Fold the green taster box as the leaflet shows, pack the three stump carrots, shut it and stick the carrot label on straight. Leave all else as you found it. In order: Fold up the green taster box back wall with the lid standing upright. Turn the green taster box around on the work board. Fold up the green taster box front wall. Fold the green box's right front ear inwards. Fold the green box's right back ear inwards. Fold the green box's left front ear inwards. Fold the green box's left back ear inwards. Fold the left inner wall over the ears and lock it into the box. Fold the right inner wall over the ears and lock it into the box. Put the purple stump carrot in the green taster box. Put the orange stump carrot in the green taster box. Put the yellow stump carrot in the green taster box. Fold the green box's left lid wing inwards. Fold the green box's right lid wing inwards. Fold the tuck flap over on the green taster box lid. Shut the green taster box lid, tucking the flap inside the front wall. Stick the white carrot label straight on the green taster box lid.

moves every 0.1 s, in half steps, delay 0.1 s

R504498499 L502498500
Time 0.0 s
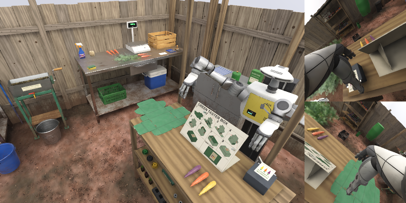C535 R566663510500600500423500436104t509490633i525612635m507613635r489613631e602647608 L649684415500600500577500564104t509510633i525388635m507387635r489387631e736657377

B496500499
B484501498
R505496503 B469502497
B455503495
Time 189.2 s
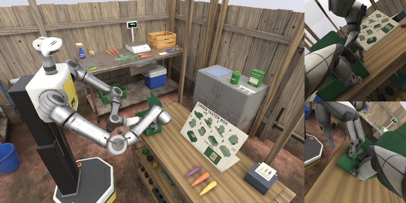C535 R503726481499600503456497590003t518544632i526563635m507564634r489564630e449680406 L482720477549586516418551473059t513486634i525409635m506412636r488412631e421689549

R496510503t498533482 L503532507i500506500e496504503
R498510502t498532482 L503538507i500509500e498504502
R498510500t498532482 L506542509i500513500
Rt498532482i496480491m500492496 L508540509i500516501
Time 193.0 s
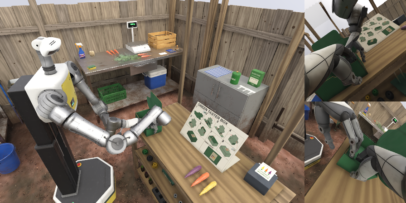C535 R503728481499600503455497589014t516535635i525566635m507565635r489567631e450680407 L482722477554583515422556473062t513486634i526404635m506412636r488412631e390714536

hold
R502496500 L503520506i497527498m500501500r500501500e512494500
R502492498t500497500i500504500m500504500r500503500 L505498505t501496500i498510501m500505500r500504500e527484503
R502492498t499494500i500507500m500508500r500506500 L503468506i499504501r500505500e540476505
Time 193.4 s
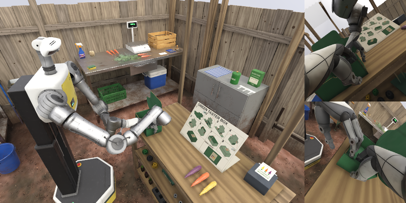C535 R503727481499600503455497589015t516535635i525566635m507566636r489567631e450680407 L482721477553583515421555473061t513486634i525405635m506412636r488412631e391714536

Rt499491500i500510500m499511500r500509500 L496442513501500514500t501496500i500500501e546472516
Ri500507500m499508500 L475436541497504517500t500496500i500502500e528482540
Rm500503500 L457454575496508521500t500492499i500506499m500502499e495500562
R494498503 L449472595494508523500t500501501i500499500m500501500e475510572
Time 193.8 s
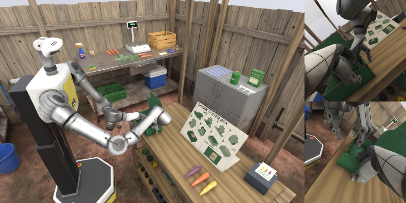C535 R504727480499600503455497589033t515527635i525576635m506577636r489576631e450680406 L480712483544589513415546474051t513481634i524410636m506417636r488417631e398710541

L447480599494508523500t500501500i501499500e469510573
L449482599494508523500i501502500m500499500e469506573
L451484599496510523500i500504500e459510563
L451488599498514521500i500505500
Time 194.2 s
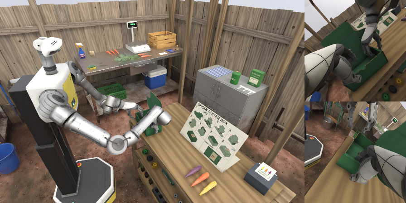C535 R503727481499600503455497589034t514526635i525576635m507576635r489576631e450680406 L469707503530595506407530479050t513481634i525413635m506418635r488417631e392712557

L452494601499520514500t500491499i499504500m500503500
L456500600500528508500t502478496i499511499m500507499
L459506595501534504500t500501500i500501500m500500501
L460510593501538504500m500497500
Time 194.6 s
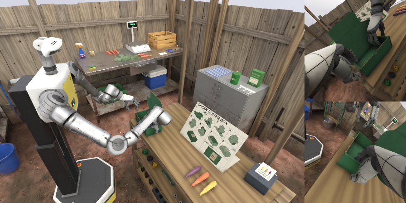C535 R503727481499600503455497589034t514526635i525576635m507576635r489576631e449680406 L459707523521598501402521496031t516468632i524421635m506422635r488417631e379712574

L464510588500538502500i501496500e414450626
L463510586500536500500t499506501m500498500e411434622
L463510586500536502500e410422615
L464510588500538502500
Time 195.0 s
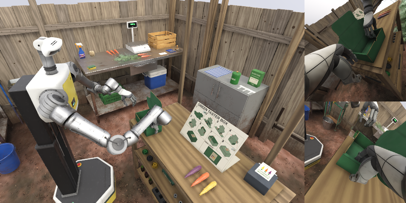C535 R503727481499600503455497589034t514526635i525576635m507576635r489576631e450680406 L452709542519598496405520523047t513481634i525418635m506417635r488417631e360703601

L464510588500538502500
L466512588500536500500
L465512586498536502500
L465510586498538502500
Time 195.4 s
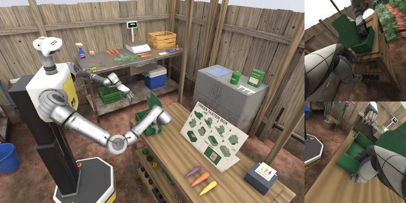C535 R503727481499600503455497589034t514526635i525576635m507576635r489576631e450680406 L444712560517598492415519549048t513481634i525418635m506417635r488417631e342680622

L466510588500538502500
L466510588500536502500e495354540
L467510584500534502500e502394522
L479504551500522502500e506448509
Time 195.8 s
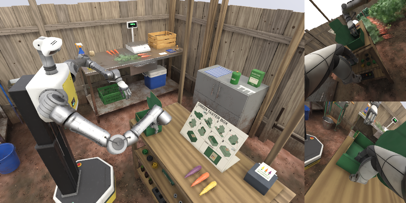C535 R503727481499600503455497589034t514526635i525576635m507576635r489576631e450680406 L437714579513598488431518570048t513481634i525418635m506417635r488417631e336648634

Le509488502
hold
hold
hold
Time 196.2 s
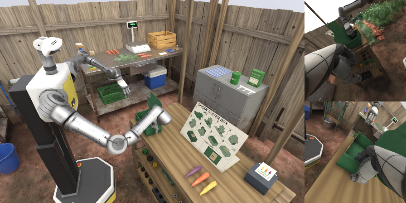C535 R503727481499600503455497589034t514526635i525576635m507576635r489576631e450680406 L435714583511598487436517575048t513481634i525418635m506417635r488417631e336641635

hold
R495498497
L499498494
R495498497 L499498494
hold
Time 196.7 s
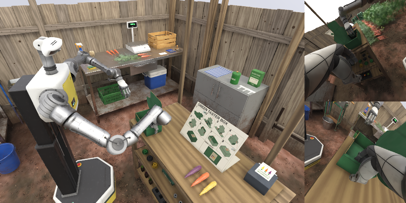C535 R503727481499600503455497589034t514526635i525576635m507576635r489576631e449680405 L435715583511599487436517575048t513481634i525418635m506417635r488417631e336641635

hold
R497468496i500499500m500499500
R497436496t500497500i500502500m500503500r500503500
R497412496502504500500t499495500i500505500m500505500r500505500
